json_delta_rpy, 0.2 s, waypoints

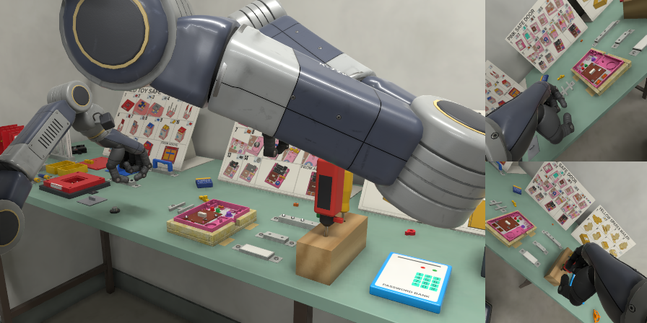R 406 -171 241, 0 0 -100, 99 17 0, 4, tips 18 33 106, 18 61 108, 6 44 74, -10 40 66, -21 39 59. L 420 239 115, 1 0 -100, -98 18 -1, 4, tips 17 -33 107, 18 -61 108, 7 -44 74, -10 -40 66, -21 -39 60. Base. Camera -196 -536 428, 78 57 -27, 59 -81 -1

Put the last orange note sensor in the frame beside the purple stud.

{"right": {"position": {"x": 0.4, "y": -0.6, "z": -0.2}, "rotation": {"roll": 0.1, "pitch": 0.0, "yaw": 0.0}, "thumb": {"thumb_x": 0.1, "thumb_y": -0.7, "thumb_z": 0.0}, "index": {"index_x": -0.3, "index_y": -0.1, "index_z": 0.0}, "middle": {"middle_x": 0.0, "middle_y": 0.2, "middle_z": -0.4}, "ring": {"ring_x": -0.1, "ring_y": 0.7, "ring_z": -0.5}, "little": {"little_x": 0.3, "little_y": 0.0, "little_z": 0.0}}, "left": {"position": {"x": 0.5, "y": -0.5, "z": -0.1}, "grip": 0.04, "thumb": {"thumb_x": -0.1, "thumb_y": 0.7, "thumb_z": -0.1}, "index": {"index_x": -0.8, "index_y": -0.3, "index_z": -0.1}, "middle": {"middle_x": 0.0, "middle_y": -0.1, "middle_z": 0.1}, "ring": {"ring_x": 0.0, "ring_y": 0.1, "ring_z": 0.0}, "little": {"little_x": 0.4, "little_y": 0.1, "little_z": -0.6}}, "base": {"forward": 4.7, "left": 1.0, "turn_left": -3.5}}
